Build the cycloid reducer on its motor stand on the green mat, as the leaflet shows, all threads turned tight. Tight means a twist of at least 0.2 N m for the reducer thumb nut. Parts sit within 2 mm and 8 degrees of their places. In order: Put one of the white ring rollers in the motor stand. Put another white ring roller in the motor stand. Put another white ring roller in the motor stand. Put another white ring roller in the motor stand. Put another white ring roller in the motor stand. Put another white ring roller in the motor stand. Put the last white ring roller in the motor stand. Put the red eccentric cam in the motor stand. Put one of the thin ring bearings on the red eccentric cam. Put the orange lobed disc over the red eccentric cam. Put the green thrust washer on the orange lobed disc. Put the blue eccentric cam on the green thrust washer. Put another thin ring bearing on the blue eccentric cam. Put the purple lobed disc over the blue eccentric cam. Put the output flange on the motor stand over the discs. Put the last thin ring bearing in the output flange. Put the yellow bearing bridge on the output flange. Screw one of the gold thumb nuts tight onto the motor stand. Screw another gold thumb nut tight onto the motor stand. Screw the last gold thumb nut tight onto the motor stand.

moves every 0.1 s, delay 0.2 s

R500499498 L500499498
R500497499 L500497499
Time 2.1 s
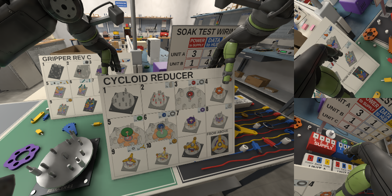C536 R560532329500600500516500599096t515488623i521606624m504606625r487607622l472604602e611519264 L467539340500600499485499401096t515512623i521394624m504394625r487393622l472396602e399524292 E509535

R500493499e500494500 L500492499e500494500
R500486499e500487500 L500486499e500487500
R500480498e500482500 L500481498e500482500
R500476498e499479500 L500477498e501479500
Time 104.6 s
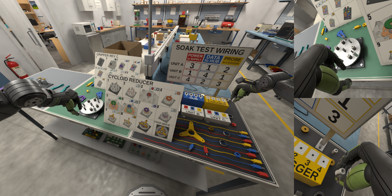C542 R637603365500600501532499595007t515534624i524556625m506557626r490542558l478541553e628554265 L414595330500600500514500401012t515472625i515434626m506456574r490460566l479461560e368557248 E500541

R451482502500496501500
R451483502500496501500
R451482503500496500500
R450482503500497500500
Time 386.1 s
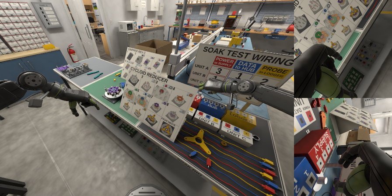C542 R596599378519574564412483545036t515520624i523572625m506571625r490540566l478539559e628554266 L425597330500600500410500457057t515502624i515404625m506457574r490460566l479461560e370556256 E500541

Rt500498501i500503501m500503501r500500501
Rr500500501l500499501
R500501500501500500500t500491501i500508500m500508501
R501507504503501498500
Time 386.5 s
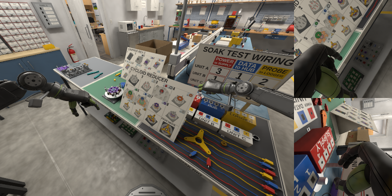C542 R596600379518573566412483544031t515524624i523570625m506571625r490540566l479539559e628556267 L425597330500600500410500457057t515502624i515404625m506457574r490460566l479461560e370556256 E500541

R503513508506503497500t500495500
R505517510507503496500
R506518511508503496500
R506518512507503497500
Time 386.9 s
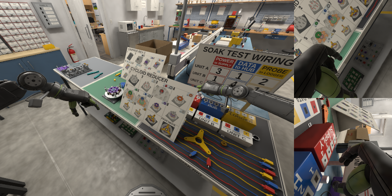C542 R597604382522569569413483545045t515517624i523577625m506577626r490540566l479539559e627557268 L425597331500600500410500457057t515502624i515404625m506457574r490460566l479461560e371556256 E500541

R506518513505502497500
R506516513503501498500
R505513512
R504510510
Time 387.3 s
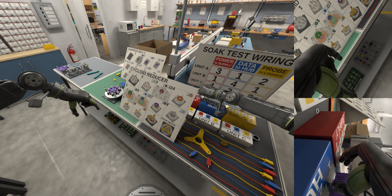C542 R600612389528561574413483547045t515517624i523577625m506577626r490540566l479539559e625563272 L425597331500600500410500457057t515502624i515404625m506457574r490460566l479461560e370556256 E500541

R504509509
R504508508
R503506506
R502502503
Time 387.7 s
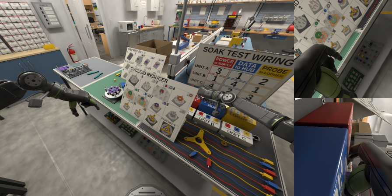C542 R602618394528561574413483547045t515517624i523577625m506577626r490540566l479539559e621572275 L425597330500600500410500457057t515502624i515404625m506457574r490460566l479461560e370556256 E500541

R500501500
Rt500499500
hold
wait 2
Re499507497
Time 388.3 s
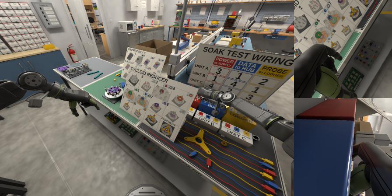C542 R603619395528561574413483547046t515516624i523577625m506577626r490540566l479539559e619575277 L425597331500600500410500457057t515502624i515404625m506457574r490460566l479461560e371556256 E500541

Re498512496
Re497515497
Re496515497
Rt500500501e496515497
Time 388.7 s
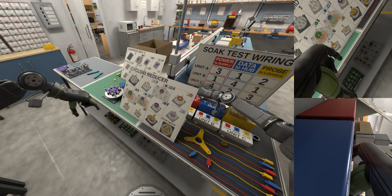C542 R603619395528561574413483547046t515516624i523577625m506577626r490540566l479539559e619577276 L425597331500600500410500457057t515502624i515404625m506457574r490460566l479461560e371557256 E500541

Re495515498
R500500499500502499500t500505500i500496500m500495500e496511499
R499501500498505496500
R497501500497506495500t501503499i501500500m500499499
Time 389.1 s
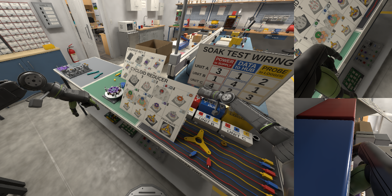C542 R603619395528561574413483547046t515516625i523577625m506577626r490540566l479539559e618583275 L425597331500600500410500457057t515502624i515404625m506457574r490460566l479461560e371557256 E500541

R496500500497506495500t501511498i500496499m500496498r500500499l500500499
R498500500498506495500t502519496i499492499m500492498r500500497l501500497
Rt502522495i499489499m499490498
Rt500494501i500501501m500502501r500500501l500500501
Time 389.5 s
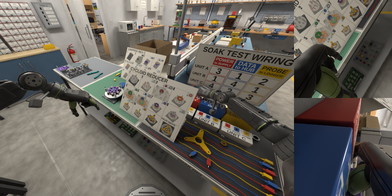C542 R602619395539563568417492555034t515524624i524573625m506572624r490540565l479539559e617581276 L425597330500600500410500457057t515502624i515404625m506457574r490460566l479461560e370556256 E500541

Rt500486503l500500502
Rt500483503i501507501m500505501
Rt500500501i501496500m500497501l500500501
R501499499t500506500i500495500
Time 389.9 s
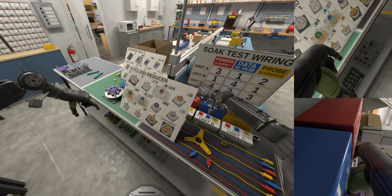C542 R602620395541562567418493556032t515524624i523571625m506571625r490540565l479539559e617581277 L425597330500600500410500457057t515502624i515404625m506457574r490460566l479461560e371556256 E500541

hold
Rt501506500i500495500m500494500
R500500500t501505500i500495500m500494500
Ri500495500m500497500
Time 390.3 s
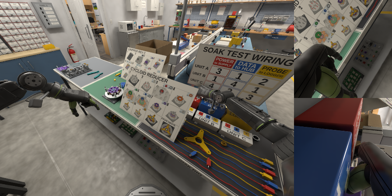C542 R602619395541562567418493556026t514527624i524567625m506568626r490540566l479539560e617581277 L425597330500600500410500457057t515502624i515404625m506457574r490460566l479461560e370556256 E500541

Rt500502500i500495500m500501499
Ri500499500m500497499
Rt501510497i499496498m500493498r500500499l500500499
Rt502518494i498493497m500490497r500500497l501500497
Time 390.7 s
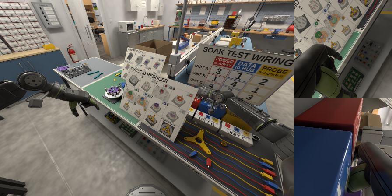C542 R602620396541562567418493556020t514529625i524562626m506565625r490540566l479539560e617581277 L425597331500600500410500457057t515502624i515404625m506457574r490460566l479461560e371557256 E500541

Rt503521493i498491497m499490496
R500499499i499491497m499490496r500500497
R500497499m499489496r500500497l501501497
R500495499
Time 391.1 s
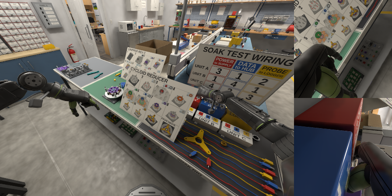C542 R602620396541562567418493556017t515531624i523562625m506564625r490540563l479539557e617581277 L425597331500600500410500457057t515502624i515404625m506457574r490460566l479461560e371556256 E500541

R499493498r500500497
R498490496t501515496i499494498m500492497r500500497l500500498
R496487494t501514496m500493497l500500498
R495486492i499495499r499501497l500500498e505494496
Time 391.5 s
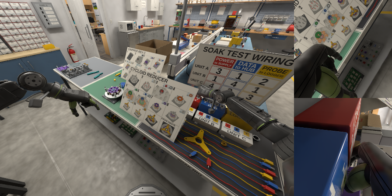C542 R602618395541562567418493556016t516531624i524561625m506563626r491540560l480540554e617581277 L425597330500600500410500457057t515502624i515404625m506457574r490460566l479461560e370556256 E500541

R495485491t500516495i499494498m500492496l500501498e505494497
R495485492t501518494i499493498m500491496e504495498
R496486494t501519493i498492497m500490495r500501499l500501499e503495498
R497488495r500502499
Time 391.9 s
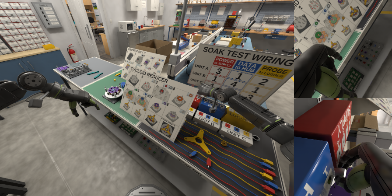C542 R600612392541562567418493556016t515530624i524561625m506563625r490541557l479540552e620578274 L425597330500600500410500457057t515502624i515404625m506457574r490460566l479461560e370556256 E500541

R498490497l500501500
R499494498
hold
hold
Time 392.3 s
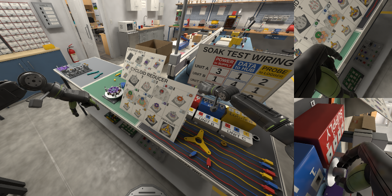C542 R599609391541562567418493556016t515531624i523561625m506563625r490542556l478541551e621577273 L425597330500600500410500457057t515502624i515404625m506457574r490460566l479461560e370557256 E500541

R500498498
hold
R500497499498500500500
R499494501494500501500
R499491502491501502500
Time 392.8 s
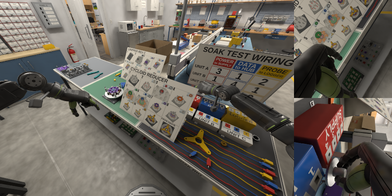C542 R599608390541562567418493556016t515531624i523561625m506563625r490543556l478542551e621577273 L425597330500600500410500457057t515502624i515404625m506457574r490460566l479461560e370557256 E500541

R499491501491500503500t500519494i499493498
R500490499492500505500
R500489499493500506500
R500489499493500506500
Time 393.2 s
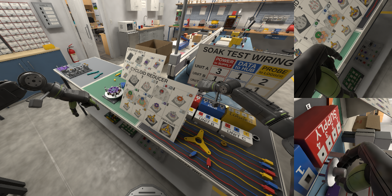C542 R599606391539570560418497557016t515531624i523561625m506563625r490543556l478542551e619574277 L425597330500600500410500457057t515502624i515404625m506457574r490460566l479461560e370557256 E500541

R501491500491500506500
R500492499491500507500
R497494496493500505500
R497496494496500503500
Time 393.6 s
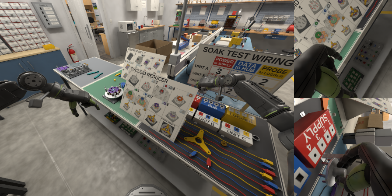C542 R599603391532580550418497558016t515531624i524561625m506563625r490543556l478542551e617571281 L425597330500600500410500457057t515502624i515404625m506457574r490460566l479461560e370557256 E500541

R496494493
R495491491501500500500
R493487489503500497500
R492483486505500496500
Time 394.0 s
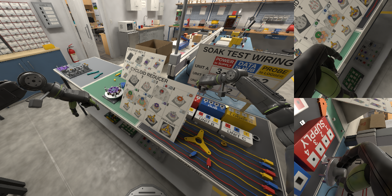C542 R597601389527585545418496557016t515531624i524561625m506563625r490543556l478542551e617570282 L425597330500600500410500457057t515502624i515404625m506457574r490460566l479461560e370556256 E500541

R491477479506500496500
R491472473506499496500
R491467469507499495500
R490464467506499495500
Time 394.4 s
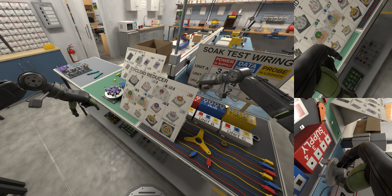C542 R594594383532581550418497557016t515531624i524561625m506563625r490543556l478542551e621568276 L425597330500600500410500457057t515502624i515404625m506457574r490460566l479461560e370556256 E500541

R489461468505499496500
R489461471504499497500
R488460472503499498500
R488459473501498499500e504484494
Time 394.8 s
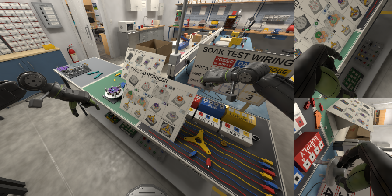C542 R590579369536573558417497556016t515531624i524561625m506563625r490543556l478542551e627564266 L425597330500600500410500457057t515502624i515404625m506457574r490460566l479461560e370557256 E500541

R488458475500498500500t500518494m499489495e501484499
R488458476500498500500
R488460477
R489463480500499500500
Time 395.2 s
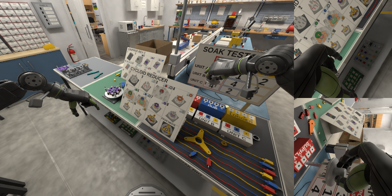C542 R584561358536570561416497554016t515531624i524561625m506563625r490543556l478542551e629557263 L425597331500600500410500457057t515502624i515404625m506457574r490460566l479461560e370557256 E500541

R491470484500499500500
R494480488500499500500
R497490493
R500496498
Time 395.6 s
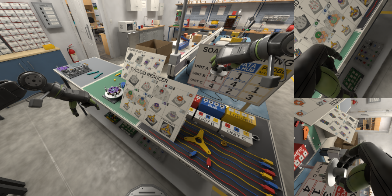C542 R580546349535570562415497552016t514531624i523561625m506563625r490543556l478542551e628553266 L425597331500600500410500457057t515502624i515404625m506457574r490460566l479461560e371557256 E500541

hold
hold
hold
hold
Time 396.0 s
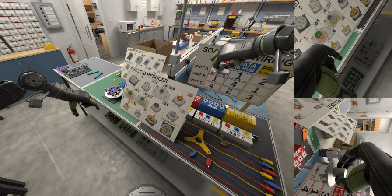C542 R579543348535570562414497552016t514531624i523561625m506563625r490543556l478542551e628552266 L425597331500600500410500457057t515502624i515404625m506457574r490460566l479461560e371557256 E500541

B501503498
B503509495
B505517491
B507524487
B509531483
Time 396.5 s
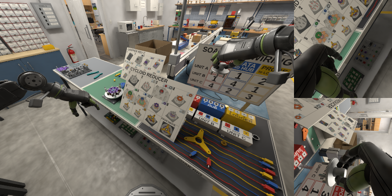C542 R579544348535570562414497551016t514531624i523561625m506563625r490543556l478542551e627552267 L425597331500600500410500457057t515502624i515404625m506457574r490460566l479461560e369557257 E500541

B512537480
B514543477
B515548474
B517553471
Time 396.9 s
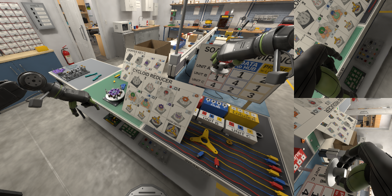C542 R578543348535570562414497551016t514531624i523561625m506563625r490543556l478542551e627552267 L425597331500600500410500457057t515502624i515404625m506457574r490460566l479461560e370557257 E500541

B519557469
B519561468
B520562467
B521564465
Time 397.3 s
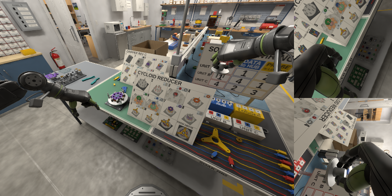C542 R579543348535570562414497552016t514531624i523561625m506563625r490543556l478542551e627552267 L425597331500600500410500457057t515502624i515404625m506457574r490460566l479461560e370557257 E500541

B521564465
R500499499 B520563465
B520562466
B520561467
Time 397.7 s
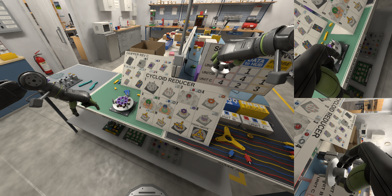C542 R579543348535570562414497551016t514531624i523561625m506563625r490543556l478542551e628552266 L425597331500600500410500457057t515502624i515404625m506457574r490460566l479461560e371557257 E500541

B519557470
B517553471
B515549473
B514543477
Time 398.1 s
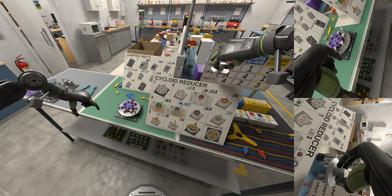C542 R579543348535570562414497551016t514531624i523561625m506563625r490543556l478542551e629552266 L425597331500600500410500457057t515502624i515404625m506457574r490460566l479461560e371557257 E500541

B512537480
B510531483
B507524487
B505517491
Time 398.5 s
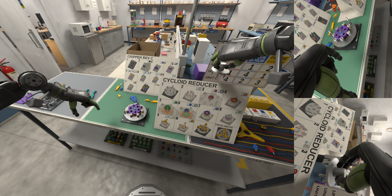C542 R579543348535570562414497552016t514531624i523561625m506563625r490543556l478542551e629552266 L426597331500600500410500457057t515502624i515404625m506457574r490460566l479461560e371556256 E500541

B503510494
hold
hold
hold
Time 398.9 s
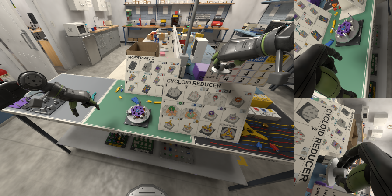C542 R579543348535570562414498552016t514531624i523561625m506563625r490543556l478542551e629552265 L426597330500600500410500457057t515502624i515404625m506457574r490460566l479461560e372556256 E500541

hold
Rt499518494m500488495
hold
hold
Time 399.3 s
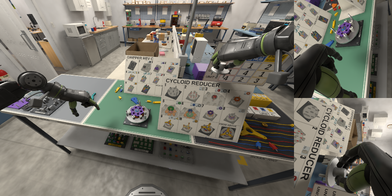C542 R579543348535570562414497551016t514531624i523561625m506563625r490543556l478542551e627552266 L425597331500600500410500457057t515502624i515404625m506457574r490460566l479461560e370557256 E500541

hold
hold
R488499495
R473500492500501501500
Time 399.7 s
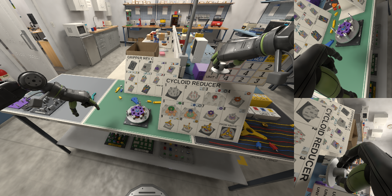C542 R579543348535570562414497551016t514531624i523560625m506563625r490543556l478542551e628552266 L425597331500600500410500457057t515502624i515404625m506457574r490460566l479461560e371557256 E500541

R461501489500502501500
R453501487500502501500
R449500486500502501500
R449501486499502502500
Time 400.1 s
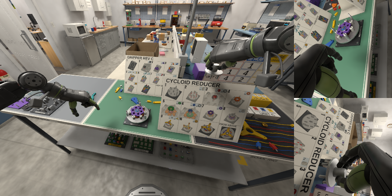C542 R569544345535571561415497553016t513531624i523560625m506563625r490543556l478542551e625551271 L425597331500600500410500457057t515502624i515404625m506457574r490460566l479461560e370557256 E500541

R450503487
R450506488500501501500e469487531
R450510492500501501500
R452515496500501501500
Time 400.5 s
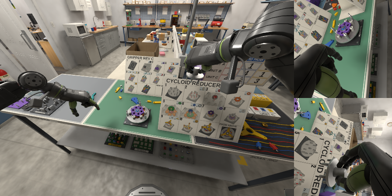C542 R546545340536572560417496555016t513531624i523560625m506563625r490543556l478542551e614547286 L425597331500600500410500457057t515502624i515404625m506457574r490460566l479461560e371556256 E500541

R453520501t501518494i499494498
R455524504500500501500
R458527506
R460529508
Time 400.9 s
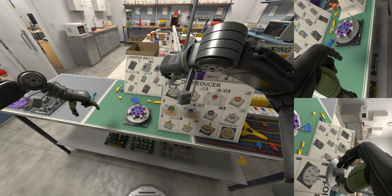C542 R525552338536572559418495556016t513531624i523560625m506563625r490543556l478542551e599544299 L425597331500600500410500457057t515502624i515404625m506457574r490460566l479461560e371556256 E500541

R461529509
R461530509
R462531509e466513511
R463533509e467515509
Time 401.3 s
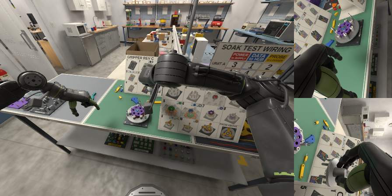C542 R506565342536573559418495557016t514531624i523560625m506563625r490543556l478542551e583549307 L425597330500600500410500457057t515502624i515404625m506457574r490460566l479461560e371556256 E500541

R468537509e471518506 Le500501501
R474542508e475523503
R484542505e486524501 Le500503501
R493539502t502518494m500487494
